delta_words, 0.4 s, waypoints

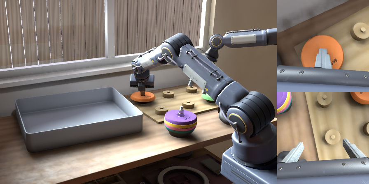R 283 511 1485, -34 93 -16, -41 0 91, 104. L 32 569 1566, 5 81 58, 100 0 -8, 0. Base. Camera 629, 1 34 94, 100 -2 0

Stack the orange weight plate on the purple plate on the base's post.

R right 0 L right 1 down 3 open 32 B500500500
